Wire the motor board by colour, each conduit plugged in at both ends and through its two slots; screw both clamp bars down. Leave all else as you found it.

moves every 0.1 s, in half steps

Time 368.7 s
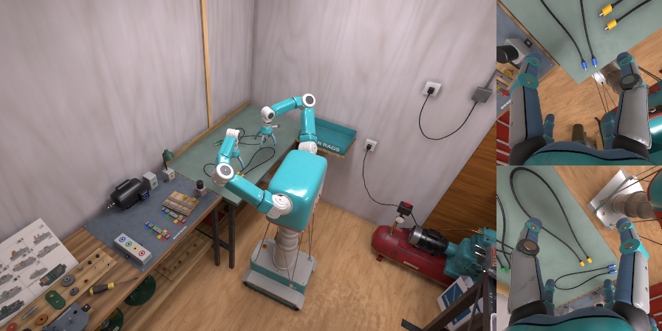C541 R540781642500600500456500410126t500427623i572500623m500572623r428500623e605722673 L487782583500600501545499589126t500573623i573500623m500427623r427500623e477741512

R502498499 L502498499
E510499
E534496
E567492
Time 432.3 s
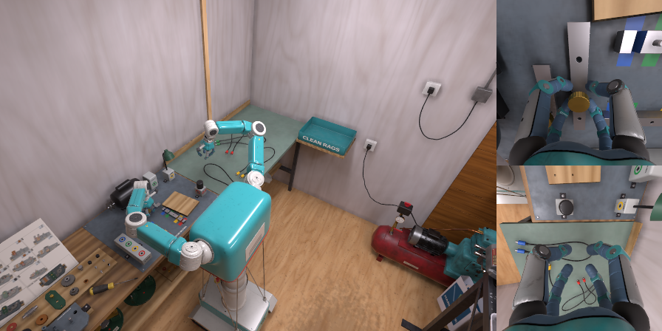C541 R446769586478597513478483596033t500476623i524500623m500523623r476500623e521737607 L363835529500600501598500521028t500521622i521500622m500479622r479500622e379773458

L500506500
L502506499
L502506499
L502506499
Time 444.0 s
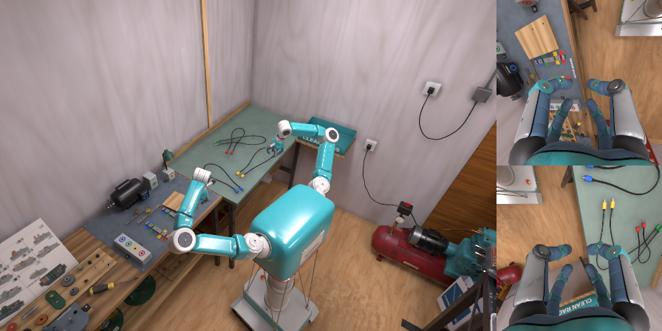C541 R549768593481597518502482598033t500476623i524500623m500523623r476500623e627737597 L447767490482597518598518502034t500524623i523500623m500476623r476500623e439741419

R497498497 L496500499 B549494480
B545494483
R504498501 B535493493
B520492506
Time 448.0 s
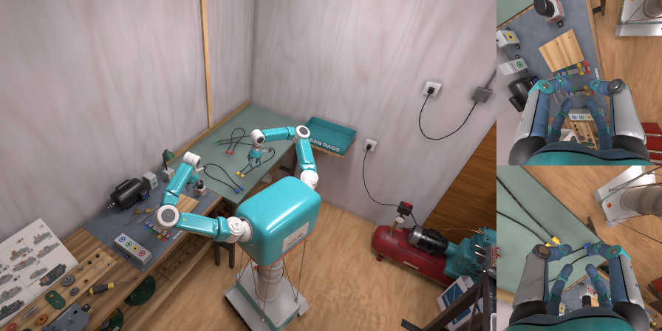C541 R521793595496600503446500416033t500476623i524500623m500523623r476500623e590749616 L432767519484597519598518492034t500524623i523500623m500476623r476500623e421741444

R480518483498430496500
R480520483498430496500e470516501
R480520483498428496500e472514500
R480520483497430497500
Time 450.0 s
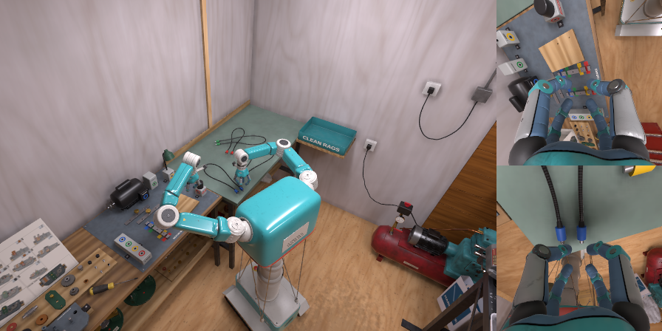C541 R503823582506599492599493486033t500476623i524500623m500523623r476500623e566774615 L432767519484597519598517492034t500524623i523500623m500476623r476500623e421741444

hold
hold
R493512512500498500500
R486526523
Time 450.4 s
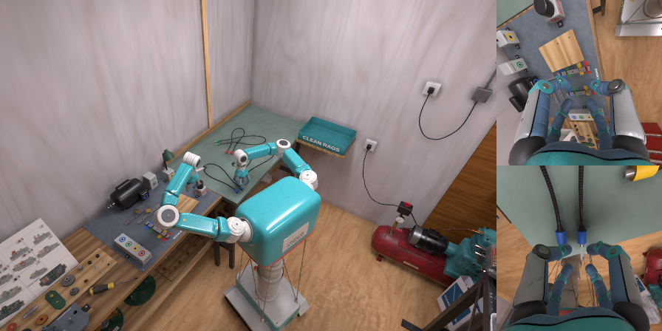C541 R502825583506599492599493487033t500476623i524500623m500523623r476500623e566775615 L432767519484597519598517492034t500524623i523500623m500476623r476500623e421741444

R484530526500498500500
R484530526502496501500
R485530524
R486530520500498500500
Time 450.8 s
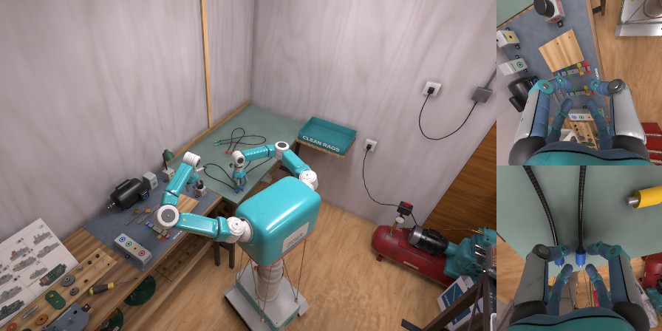C541 R498833589506600492599493489033t500476623i524500623m500523623r476500623e565779614 L432767519484597519598517492034t500524623i523500623m500476623r476500623e421741444

R491530514
R496526505
R500518500
R501512498
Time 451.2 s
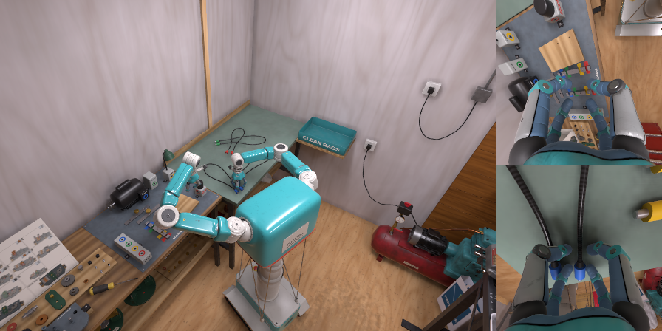C541 R498838590507599492599493489034t500476623i524500623m500523623r476500623e564782613 L432767519484597519598517492034t500524623i523500623m500476623r476500623e421741444

R501508498
hold
R501504498
Rt500499501i501500501
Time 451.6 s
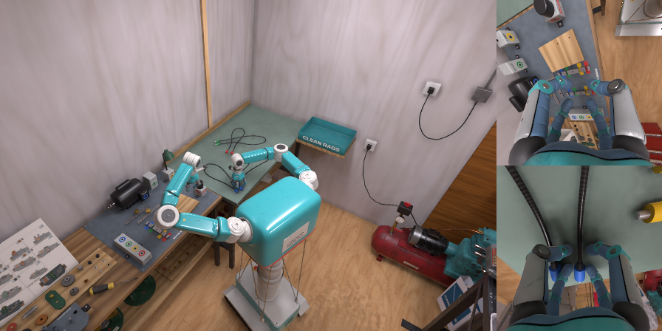C541 R497839590506600493599493489033t500477622i523500622m500524623r476500623e564782613 L432767519484597519598518492034t500524623i523500623m500476623r476500623e421741444

hold
hold
Rt500507501i493500501m500492500r509500500
Rt500511501i489500501m500488500r513500500
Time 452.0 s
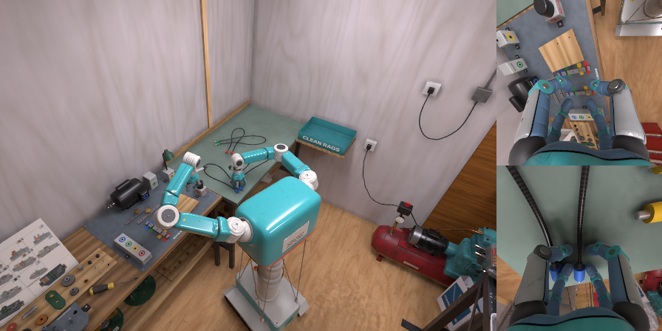C541 R497839590506600493599493489032t500478623i522500623m500523623r477500624e564782613 L432767519484597519598518492034t500524623i523500623m500476623r476500623e421741444

Rt500512500i489500500m500487500r513500500
R504506498t500503498i495500497m500493496r508500496
Rt500508493i486500490m500480488r520500487
Rt500522485i469500477m500463474r538500473
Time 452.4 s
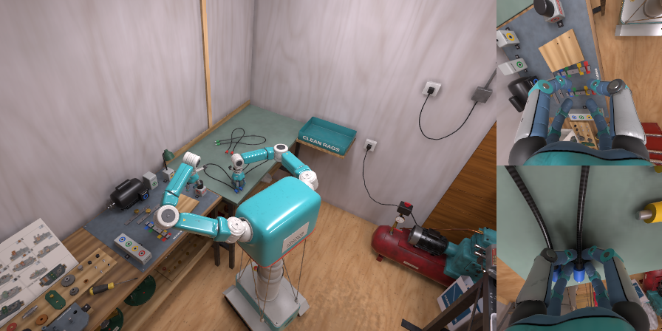C541 R497839590506599492599493489017t500488621i513500621m500519623r482500623e564783613 L432767519484597519598517492034t500524623i523500623m500476623r476500623e421741444

Rt500524485i467500477m500461473r540500472
Rt500521487i470500479m500462474
Rt500518490i474500483m500472481r529500481
Rt500519488i472500480m500470479r530500478
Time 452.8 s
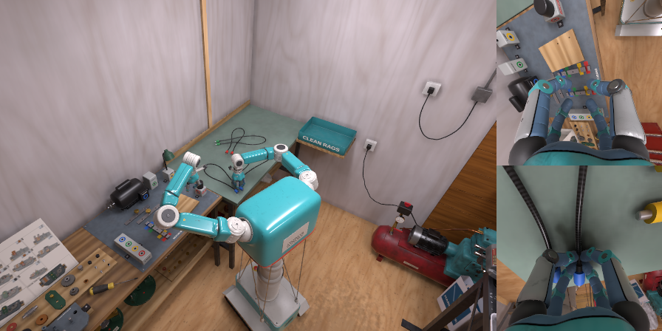C541 R498839590506600492599493489008t500490621i510500621m500512622r489500622e564783613 L432767519484597519598517492034t500524623i523500623m500476623r476500623e421741444

Rt500520487i471500479m500469477r532500476
Ri471500478m500469476
hold
hold
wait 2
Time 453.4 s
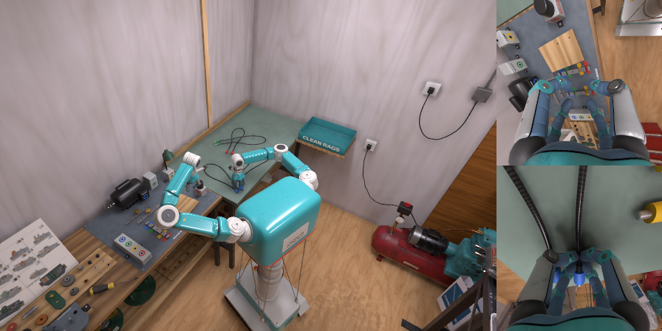C541 R498839590506600492599493489008t500490621i510500621m500511622r489500622e564783613 L432767519484597519598517492034t500524623i523500623m500476623r476500623e421741444

R503488500
R506476502
R515476510t500519488i474500481m500472479r529500478
R524486518t500513493i481500489m500479487r521500487
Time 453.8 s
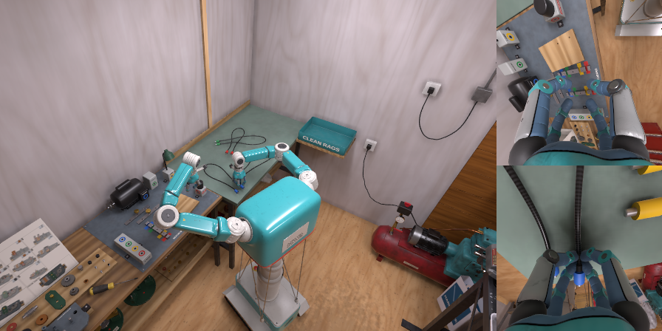C541 R500836592506600492599493489008t500490621i510500621m500511622r489500622e565781614 L432767519484597519598517492034t500524623i523500623m500476623r476500623e421741444

R529494522t500509496i487500493m500485492r516500491e531490513
R529500522
R521506515
R514512509
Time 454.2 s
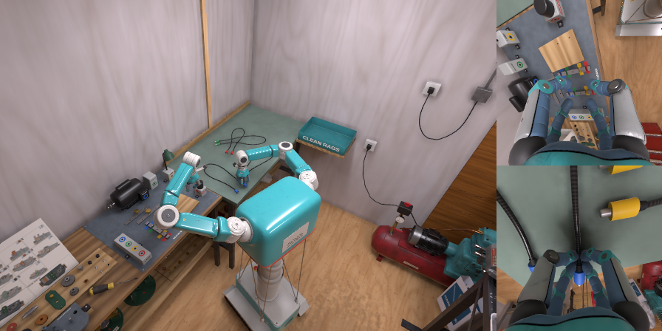C541 R505837596506599492599493489009t500490622i510500621m500512623r488500623e571780617 L432767519484597519598517492034t500524623i523500623m500476623r476500623e421741444

R507514504t500504497i493500496m500490494r510500494
R503514500t500494500i504500500m500502498r498500498
R501504498t500487501i512500501m500511500r489500500
R501492498t500486502i514500502m500512501r488500500
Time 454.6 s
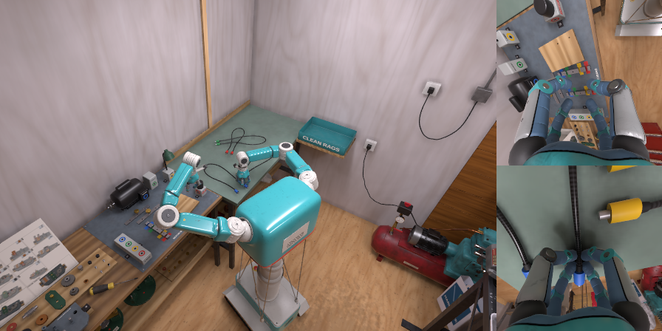C541 R505839597506600492599493489013t500487621i512500620m500514622r486500622e572782617 L432767519484597519598518492034t500524623i523500623m500476623r476500623e421741444

R503478497t500485503i515500503m500513502r487500502
R505466494i508500502m500507501r493500501
R513458485t500498500i502500500m500502500r498500500
R522456474t500502500i499500500
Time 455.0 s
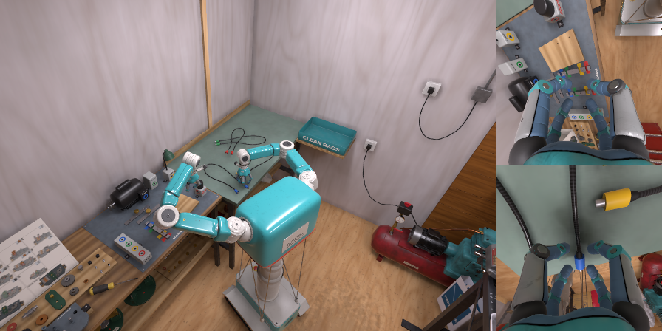C541 R507833595506600492599493489038t500473624i525500623m500525623r475500623e573779617 L432767519484597519598517492034t500524623i523500623m500476623r476500623e421741444

R526458469m500499500r501500500
R523462470
R515474479
R508488491
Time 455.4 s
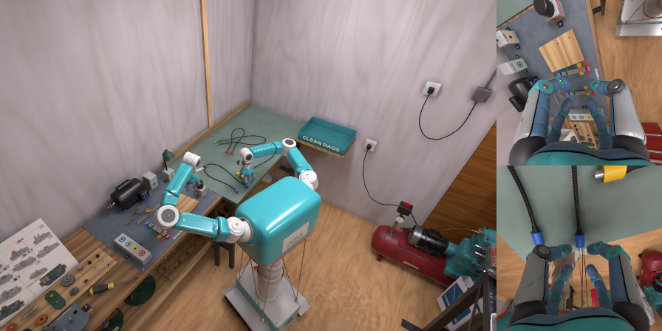C541 R511826589506600493599493489034t500476623i524500623m500524623r476500623e576775618 L432767519484597519598517492034t500524623i523500623m500476623r476500623e421741444

hold
hold
R491510511500496500500
R482524521499492502500
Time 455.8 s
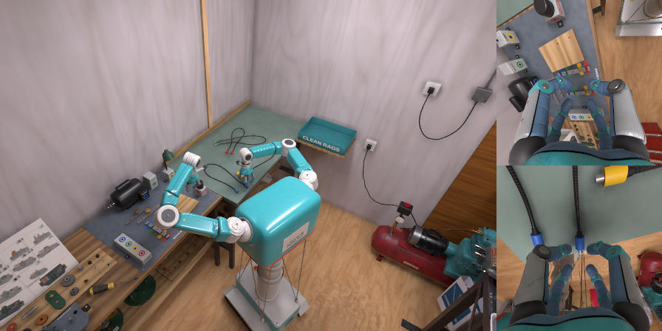C541 R511827590506600492599493490034t500476623i524500623m500524623r476500623e575776618 L432767519484597519598518492034t500524623i523500623m500476623r476500623e421741444

R479530525499492502500
R482530521500492500500
R488530511
R495526503
